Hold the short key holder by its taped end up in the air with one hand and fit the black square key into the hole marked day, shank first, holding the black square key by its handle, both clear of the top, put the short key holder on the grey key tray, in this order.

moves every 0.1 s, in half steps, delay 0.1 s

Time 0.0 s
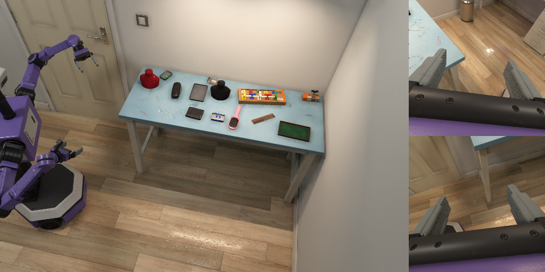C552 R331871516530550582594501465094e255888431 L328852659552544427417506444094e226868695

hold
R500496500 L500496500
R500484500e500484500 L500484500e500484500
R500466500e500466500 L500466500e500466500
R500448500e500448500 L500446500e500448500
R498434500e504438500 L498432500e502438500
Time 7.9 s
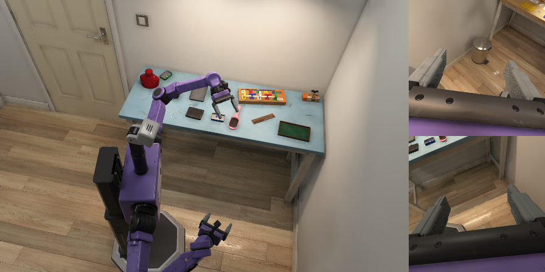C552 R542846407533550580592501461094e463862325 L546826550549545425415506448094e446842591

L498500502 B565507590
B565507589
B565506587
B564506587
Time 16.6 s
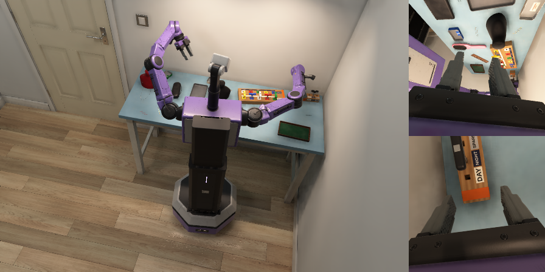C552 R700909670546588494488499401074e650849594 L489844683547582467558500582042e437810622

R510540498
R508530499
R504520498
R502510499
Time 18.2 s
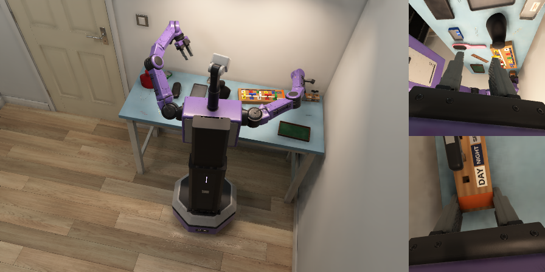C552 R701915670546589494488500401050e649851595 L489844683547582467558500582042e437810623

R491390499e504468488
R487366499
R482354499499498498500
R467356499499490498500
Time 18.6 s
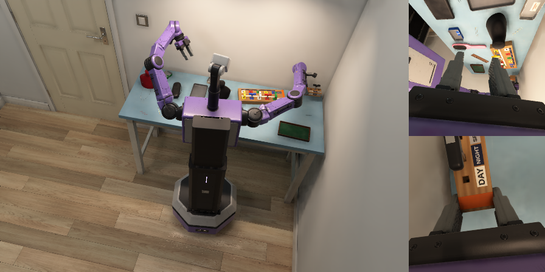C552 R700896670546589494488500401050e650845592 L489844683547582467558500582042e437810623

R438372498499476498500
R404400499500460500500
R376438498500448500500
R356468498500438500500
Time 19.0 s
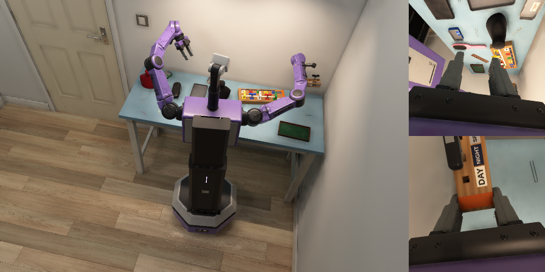C552 R687879670547588503506500400050e652840585 L489844683547582467558500582042e437810623

R345488498498434501500
R341496497498432501500
R341500497498432501500
R339500498500430500500
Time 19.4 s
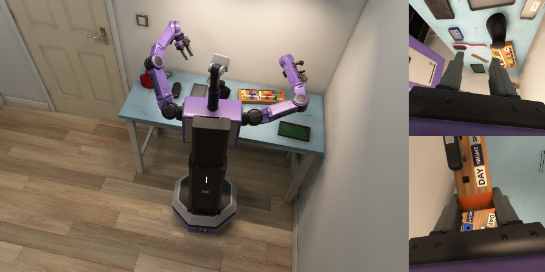C552 R663878670543588519541500409050e654842578 L489844683547582467558500582042e437810623

R338500496500430500500
R338498496500430500500
R337498495500430500500
R335500495501430502500
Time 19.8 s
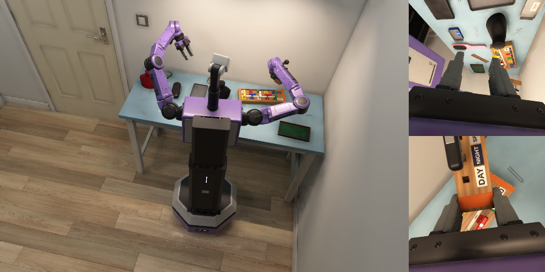C552 R638878670533588534572499431050e655842576 L489844683547582467558500582042e437810623

R335500495501430502500
R335500493501430502500e490490528
R335500493500430500500
R334500492500430500500
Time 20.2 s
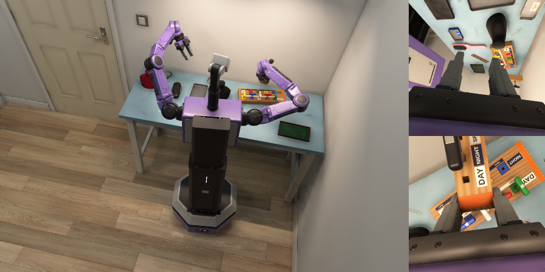C552 R612878669518588543593499462050e654840580 L489844683547582467558500582042e437810623

R334500492500430500500
R334500492501430502500
R333498490501430502500
R335500489501430502500
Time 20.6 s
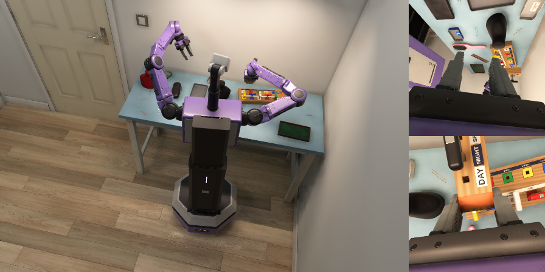C552 R586878668501588547600499499050e649836588 L489844683547582467558500582042e437810623

R334500487501430502500
R334498487501430502500 L507504495
R334500487501430502500 L516512487
R334498487501430502500e435490582 L531524476e491492489
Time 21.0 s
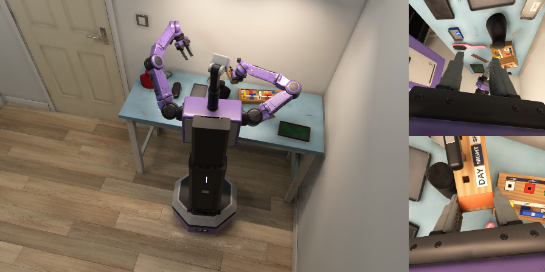C552 R560878666484589544593499536050e641831600 L490845683547582467558500582042e437809622

R335500485500430504500 L544534466499498498500e488490486
R344498485500434504500 L554540462
R355498485502440504500 L554540462
R374498488501446502500 L548534465
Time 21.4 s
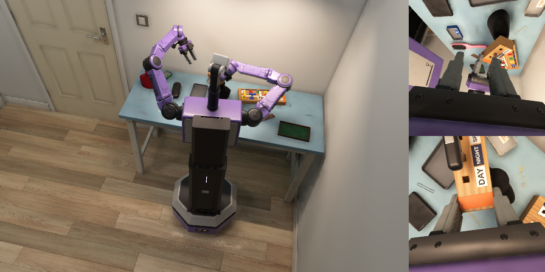C552 R536878664469589534574500567050e630830612 L498851678547581467557500582042e435808620

R393498488501454502500 L538528471
R423500491501466502500 L527518478
R454498493
L508504494
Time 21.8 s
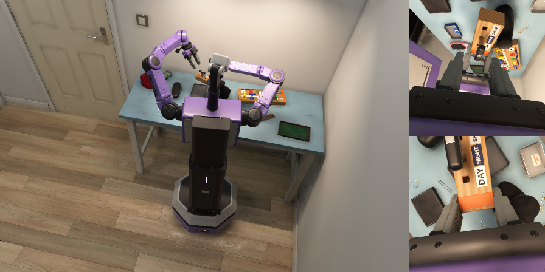C552 R522878663463589527558499581050e621830619 L503855674548581467557500582042e435808619

R493498499
hold
hold
R500498500501500502500 L504516494
L512532488
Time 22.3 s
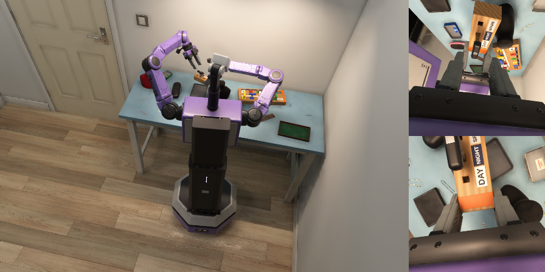C552 R521878663462589527557500582050e621830619 L503855674548581467557500582042e434808619

L517544484499500498500
L519546483
L515542485
L512534488
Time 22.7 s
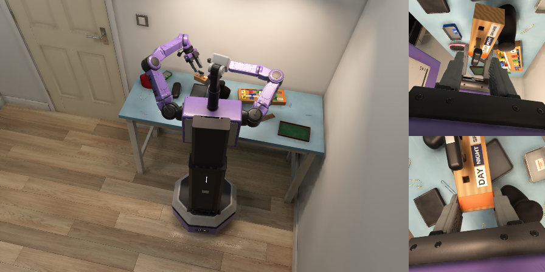C552 R521878663462588527557500582050e621830619 L506861671548581467557500582042e433809620

L510520492
hold
hold
hold
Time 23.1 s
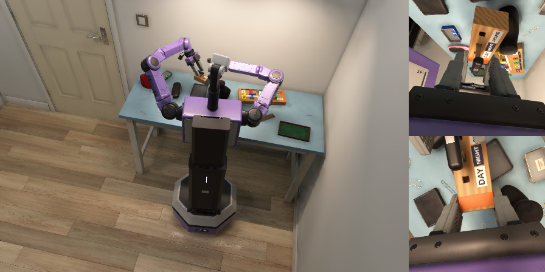C552 R521878663462588527557500582050e621830619 L507865670548581467557500582042e433810620

hold
L500500500500500500460
L500500500500500500460
L500500500500500500472
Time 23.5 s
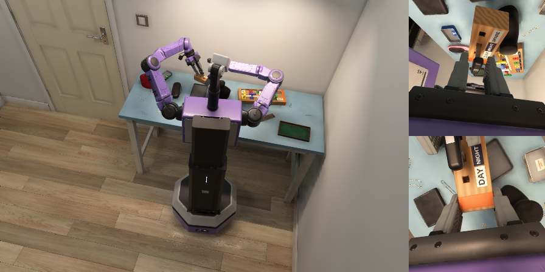C552 R521878663462588527557500582050e621830619 L507865670548581467557500582013e433810620

hold
L499496498
L499488498
L499474498
L500462500
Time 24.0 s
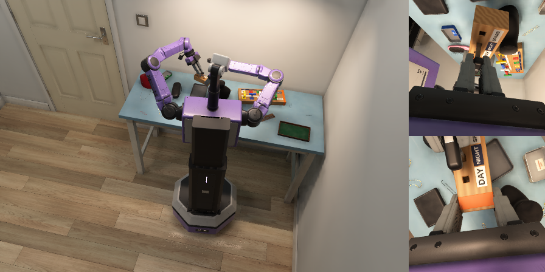C552 R521878663462588527557500582050e621830619 L507863670548581467557500582013e433809620

L503454497
L510450494
L518456486
L530472479
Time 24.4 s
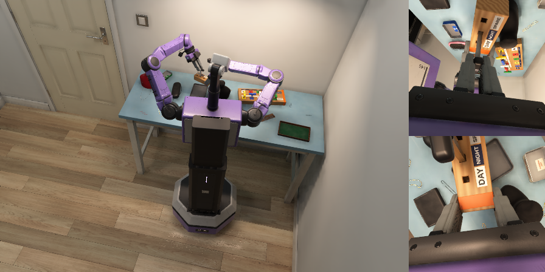C552 R521878663462588527557500582050e621830619 L508856669548581467557500582013e434807618

L531492476
L526506480
L517510489
L508508494
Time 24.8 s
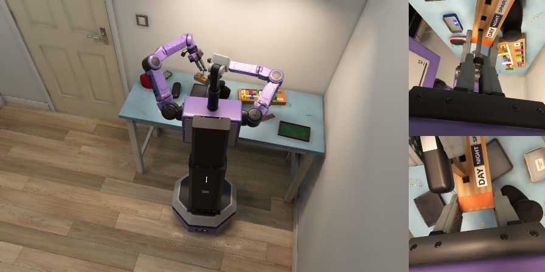C552 R521878663462588527557500582050e621830619 L512856666548581467557500582013e435806618

hold
hold
hold
L500504500500502500509
L500508500
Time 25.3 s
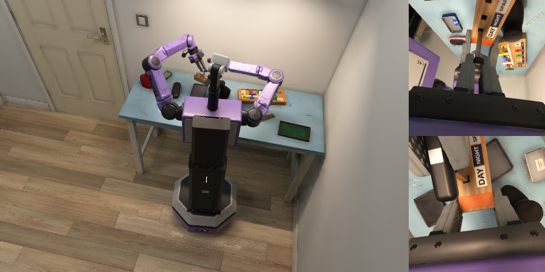C552 R521878663462588527557500582050e621830619 L513856666548581466557500582013e435806618

L500510500
L502510499
L501510497
L501512497
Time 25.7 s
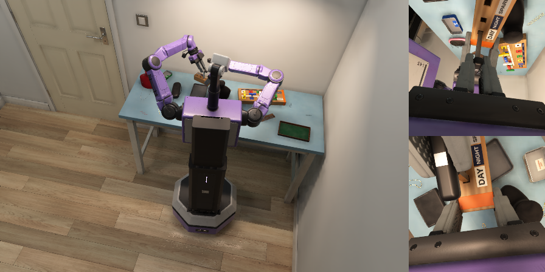C552 R521878663462588527557500582050e621830619 L513858666548581466558500581014e435807619

hold
hold
hold
L500500500
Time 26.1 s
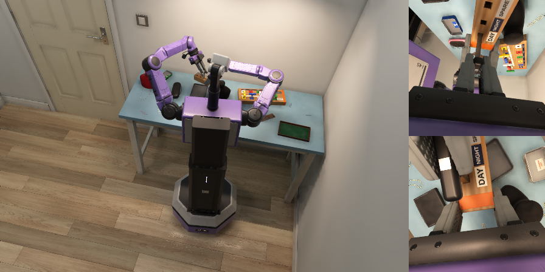C552 R521878663462588527557500582050e621830619 L513859666548581466558500582014e435807619

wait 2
L500510500
L500520500
L500528500
L500528500
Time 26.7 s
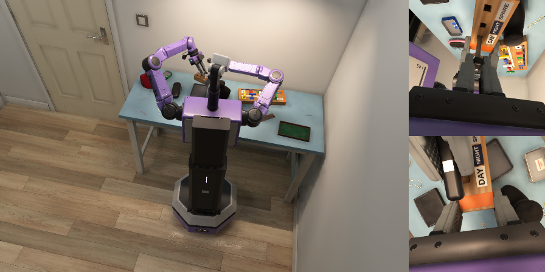C552 R521878663462588527557500582050e621830619 L513862666548581466558500581014e435808619

L500522500
L500516500
hold
L499504498
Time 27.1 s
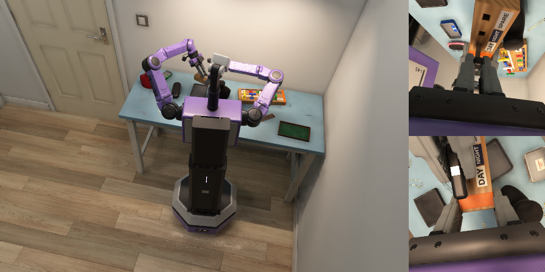C552 R521878663462588527557500582050e621830619 L513865666548581466558500582014e434809620

hold
hold
hold
R500498500 L500502500501500502528
hold
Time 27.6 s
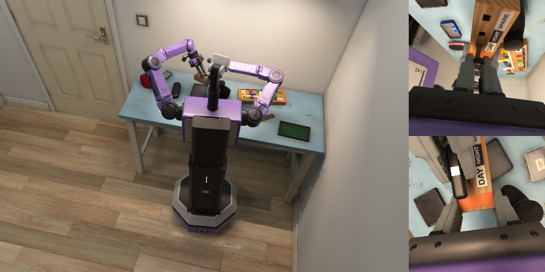C552 R521878663462588527557500582050e621830619 L513865666548581466558500582028e434809620

hold
hold
L494488502
L485470511
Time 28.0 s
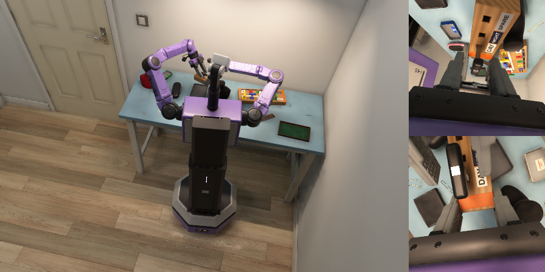C552 R521878663462588527557500582050e621831619 L513865666548581466558500582042e434809620

R496504502500506500500 L465450519
R488512503500520500500 L443432524
R479524507501536502500 L416426522e482490477
R470534511501552502500 L393432514e468492470
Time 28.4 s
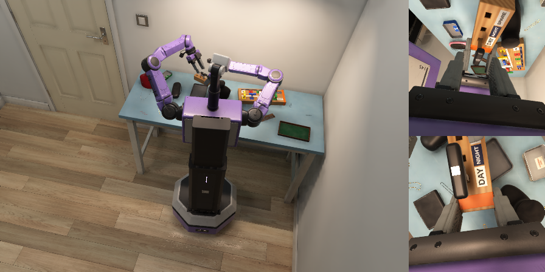C552 R520880664464588530564500577050e619830620 L505856670548581467558500582042e433808618

R466542512501562502500 L379442505e457496464
R462546514503570501500 L372450500e452502464
R462550512503572501500 L377456495e456504467
R462550512503574501500 L387462495e463504470
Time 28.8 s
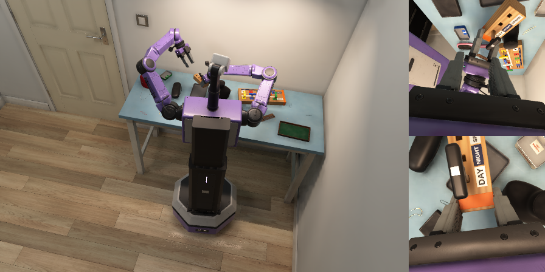C552 R514887666477588541587500549050e608828624 L486847670548581467558499582042e425807612

R462550512503572501500 L404470495
R463550511503574501500 L425476497498500501500
R463550509503572501500 L449482498
R464552507503570501500 L471490497
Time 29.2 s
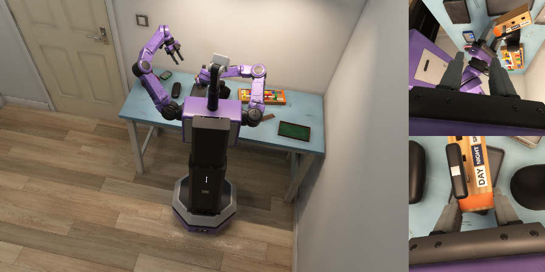C552 R508896668495588547599500510050e591828628 L472843670548581467557500582042e421808609

R467554505501562502500 L487496499
R476556504501548502500
R486546502501530502500
R494530500 L502500499
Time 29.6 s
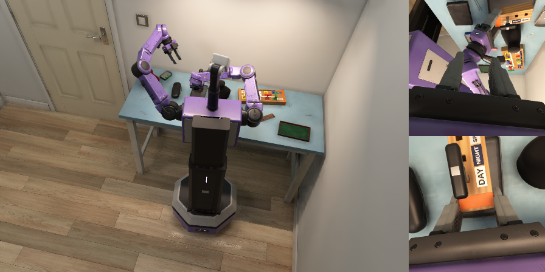C552 R503904669509588547598500481050e578832630 L470842670548581466558500582042e421808608

R498512501502506499500
hold
hold
hold
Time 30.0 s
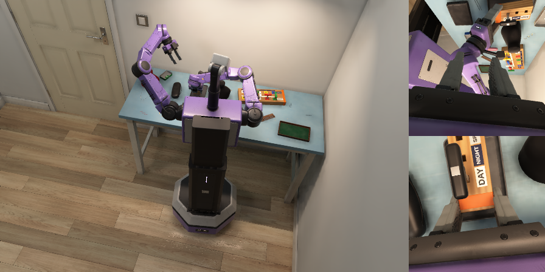C552 R503906669510588547598500478050e577833630 L471842670548581466558500582042e421808608

R504512498
R506526498502498499500
R506536498
R504538498
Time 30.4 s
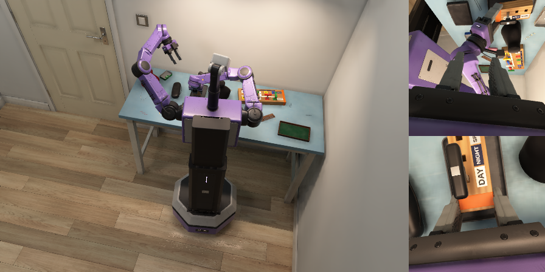C552 R504909669510587547598500479050e577834630 L471842670548581466558500582042e421808608

R502532499
R502528499
R502522499
R502516499
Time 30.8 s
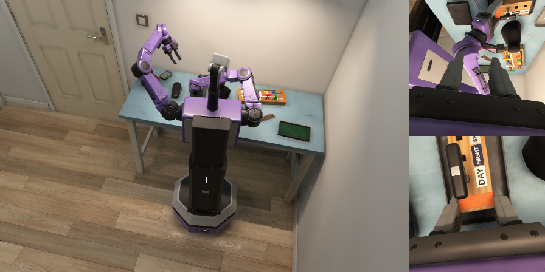C552 R504914669510587547598500479050e576837631 L471842670548581466558500582042e421808608

R500508500
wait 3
R500500500500500500518
hold
hold
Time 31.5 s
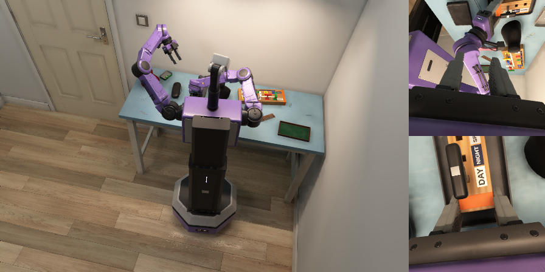C552 R504916669510587547598500479050e576838631 L471842670548581466558500582042e421808608

hold
hold
hold
R500490494
R497472484
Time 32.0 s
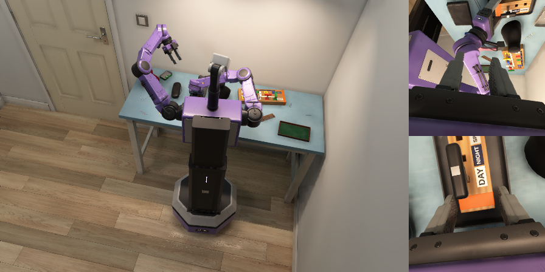C552 R504915669510587547598500479068e576838631 L471842670548581466558500582042e421808608

R495446472
R492424460
R491412454
R491414452
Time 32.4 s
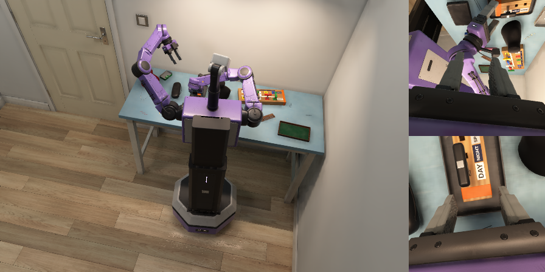C552 R503905663510587548598500479068e577831629 L471842670548581466558500582042e421808608

R490424456
R492438464
R494456474
hold
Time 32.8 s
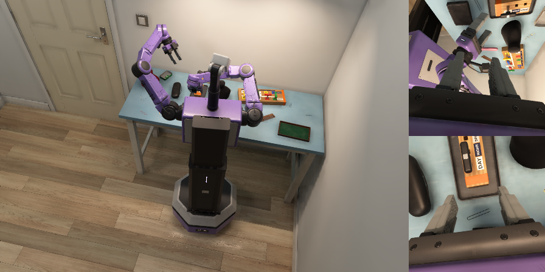C552 R501895657510587548598500479068e577825627 L471842670548581466558500582042e421808608

R500488494
hold
hold
hold
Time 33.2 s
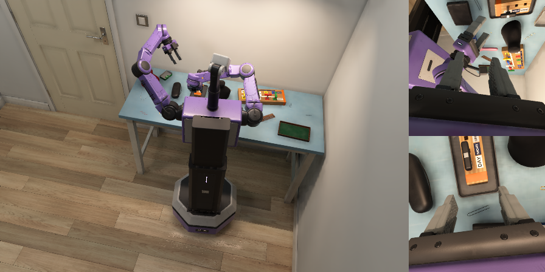C552 R501893656510587548598500479068e577824626 L471842670548581466558500582042e421808608

hold
hold
hold
hold
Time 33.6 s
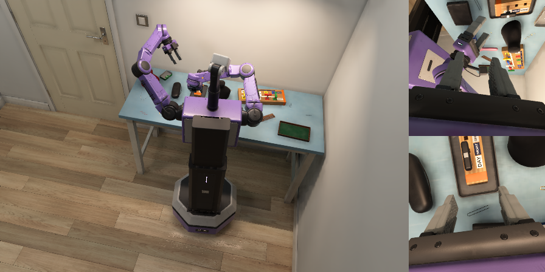C552 R501893656510587547598500479068e577824626 L471842670548581466558500582042e421808608

hold
hold
hold
hold
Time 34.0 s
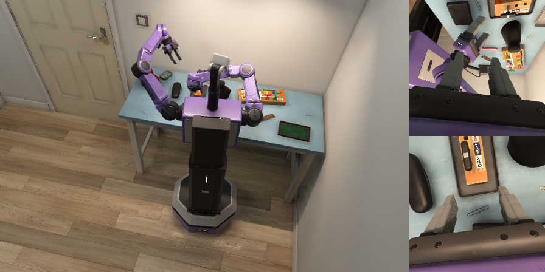C552 R501893656510587547598500479068e577824626 L471842670548581466558500582042e421808608

done
